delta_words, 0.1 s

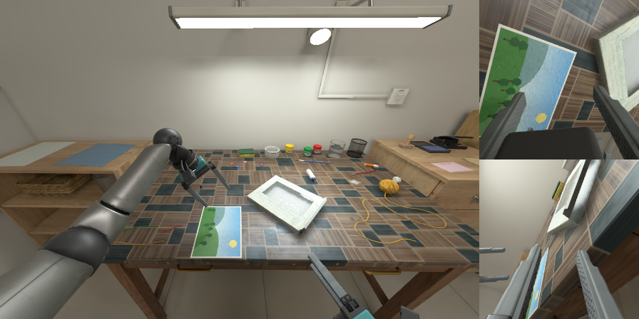R 197 445 226, -32 8 94, 34 94 3, 42. L -79 366 403, 46 88 10, 78 -46 42, 80. Camera 481, 0 50 87, 100 0 0

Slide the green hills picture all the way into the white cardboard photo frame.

R left 24 down 5 cw 1 tipleft 5 L right 3 down 8 away 4 tipaway 3 cw 3 tipleft 3
